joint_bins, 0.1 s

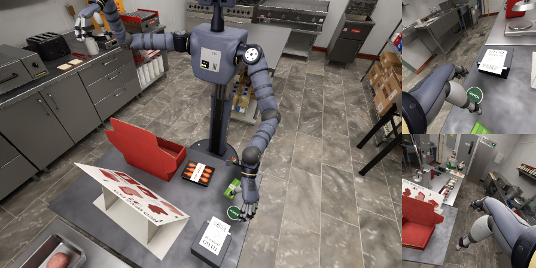R joints 85 59 -25 97 76 -101 36, 520 -360 562, 23 29 -93, 97 -8 21, 96, tips 15 -12 123, 21 106 124, 4 106 125, -13 107 122, -28 104 102. L joints 34 37 -18 72 22 -58 59, 684 434 91, 29 -23 -93, -71 -70 -5, 96, tips 15 9 124, 21 -103 125, 4 -102 125, -13 -103 122, -28 -102 103. Torso joints 822. Base. Camera 1053 475 845, -62 -35 -70, -50 87 0

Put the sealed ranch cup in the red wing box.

128 128 128 128 128 128 128 255 128 128 128 128 128 128 128 128 128 128 128 128 128 128 128 128 128 128 127 128 128 128 252 128 126 128 128 128 128 128 130 128 128 130 128 128 128 128 128 128 128 128
